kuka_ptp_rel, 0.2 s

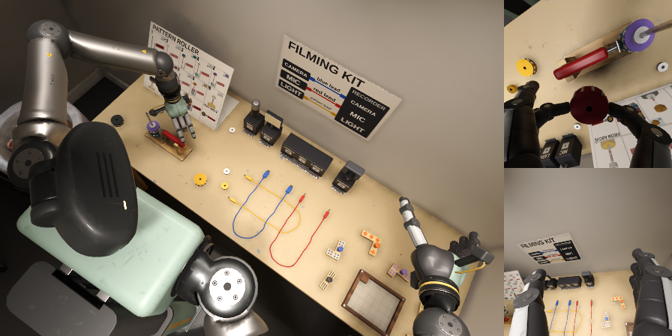R joints 87 133 -58 128 -42 20 -154, 399 -536 600, 92 9 -39, 2 -98 -20, 126, tips 0 -75 145, 23 74 147, 0 74 147, -23 74 147. L joints 100 46 -125 101 -59 6 21, 500 272 151, -4 -7 -100, 55 83 -8, 49, tips 0 36 135, 23 -79 145, 0 -31 131, -23 -79 144. Torso joints 856. Base. Camera 64 -264 1217, 36 17 -92, 52 -86 4

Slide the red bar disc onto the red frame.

R: PTP_REL {A1 0.09, A2 0.08, A3 -0.27, A4 0.08, A5 0.12, A6 -0.08, A7 -0.12}
L: PTP_REL {A1 2.37, A2 4.08, A3 -0.53, A4 2.11, A5 -2.49, A6 0.55, A7 -15.14}
L: GRIP(33.8)
SET_torso({t1 1.2})
